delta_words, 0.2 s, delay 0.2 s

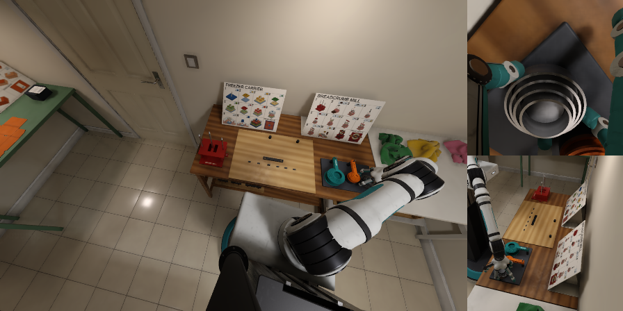R 826 927 309, 0 100 0, -96 0 29, 80, tips 0 -48 146, 98 -32 141, 29 39 147, -29 39 147, -98 -32 140. Base. Camera 964, 0 88 47, 100 0 0

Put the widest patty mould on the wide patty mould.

R down 2 open 3t500499500i500500499m501501500r499501500l500500500 B500500500
